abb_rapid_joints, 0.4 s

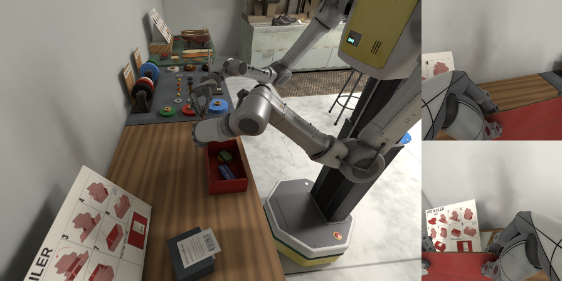R joints 22 15 -22 102 37 -53 53, 676 -29 274, 3 81 -59, 100 -2 2, 0, tips 17 43 134, 25 56 136, 6 56 134, -11 55 132. L joints 24 13 -10 104 32 -76 35, 680 125 275, 0 -56 -83, -100 3 -2, 0, tips 17 -42 133, 25 -55 134, 6 -55 135, -12 -55 131. Torso joints 925. Base. Camera 719 653 715, -8 -75 -65, -99 13 -2
T_ROB_R: MoveAbsJ [22.4,15.1,-22.2,102.4,37.2,-53.3,52.7], vmax, fine, tool0;
T_ROB_R: g_MoveTo 0.0;
T_ROB_R: Set_thumb [17.3,42.8,133.9];
T_ROB_R: Set_index [25.1,55.9,135.8];
T_ROB_R: Set_middle [6.1,56.2,134.4];
T_ROB_R: Set_ring [-11.0,55.4,131.7];
T_ROB_L: MoveAbsJ [24.3,12.5,-9.8,104.5,31.6,-75.7,34.9], vmax, fine, tool0;
T_ROB_L: g_MoveTo 0.0;
T_ROB_L: Set_thumb [17.2,-41.9,133.4];
T_ROB_L: Set_index [25.3,-55.2,134.1];
T_ROB_L: Set_middle [5.9,-55.2,135.0];
T_ROB_L: Set_ring [-11.9,-54.8,131.5];
Set_torso [924.9];
Set_base [0.0,0.0,0.0];

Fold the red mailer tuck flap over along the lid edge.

T_ROB_R: MoveAbsJ [16.0,14.6,-24.1,104.7,32.8,-37.9,42.1], vmax, fine, tool0;
T_ROB_R: Set_thumb [21.1,75.2,117.0];
T_ROB_R: Set_index [20.0,35.0,125.7];
T_ROB_R: Set_middle [5.7,48.2,129.8];
T_ROB_R: Set_ring [-11.0,49.7,128.7];
T_ROB_L: MoveAbsJ [15.5,13.6,-13.7,110.1,26.2,-57.4,30.1], vmax, fine, tool0;
T_ROB_L: Set_thumb [20.5,-72.9,118.1];
T_ROB_L: Set_index [21.5,-40.1,126.4];
T_ROB_L: Set_middle [5.9,-45.2,130.0];
T_ROB_L: Set_ring [-11.5,-49.9,129.3];
Set_base [-0.1,0.1,0.0];
